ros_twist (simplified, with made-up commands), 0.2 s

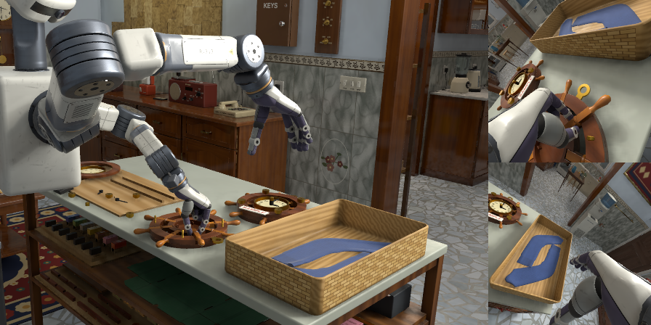R 435 -449 353, 0 0 -100, 100 0 0, 96, tips 15 -12 123, 21 106 124, 4 106 125, -13 107 122, -28 104 102. L 445 -86 33, -7 1 -100, -95 31 7, 4, tips 16 -32 124, 16 -56 126, 6 -45 63, -10 -43 56, -22 -41 51. Base. Camera -231 -1323 599, 54 80 -25, 83 -55 3

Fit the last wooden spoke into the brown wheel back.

right_twist: {linear: {x: 0.000, y: 0.000, z: 0.000}, angular: {x: 0.00, y: 0.00, z: 0.00}}
right_gripper: {position: 0.096}
right_thumb: {thumb_x: 0.000, thumb_y: 0.000, thumb_z: 0.000}
right_index: {index_x: 0.000, index_y: 0.000, index_z: 0.000}
right_middle: {middle_x: 0.000, middle_y: 0.000, middle_z: 0.000}
right_ring: {ring_x: 0.000, ring_y: 0.000, ring_z: 0.000}
right_little: {little_x: 0.000, little_y: 0.000, little_z: 0.000}
left_twist: {linear: {x: -0.008, y: 0.002, z: -0.029}, angular: {x: -0.06, y: -0.23, z: 0.00}}
left_gripper: {position: 0.000}
left_thumb: {thumb_x: 0.000, thumb_y: 0.000, thumb_z: 0.000}
left_index: {index_x: 0.000, index_y: 0.000, index_z: 0.000}
left_middle: {middle_x: 0.000, middle_y: 0.000, middle_z: 0.000}
left_ring: {ring_x: 0.000, ring_y: 0.000, ring_z: 0.000}
left_little: {little_x: 0.000, little_y: 0.000, little_z: 0.000}
cmd_vel: {linear: {x: 0.000, y: 0.000}, angular: {z: 0.00}}
